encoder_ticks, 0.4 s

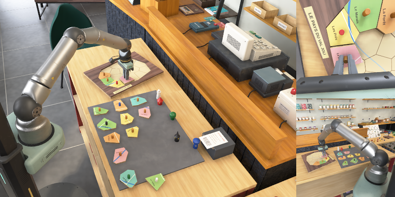R joints 0 56 -13 70 13 56 13, 685 -77 44, 0 0 -100, 46 89 0, 10. Torso joints 505. Base. Camera -535 -923 1134, 66 37 -65, 50 -87 1
2045,2681,1903,2844,2191,2682,2195,10,505,0,0,2048

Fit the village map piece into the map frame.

2047,2687,1905,2851,2192,2669,2192,0,505,0,0,2048
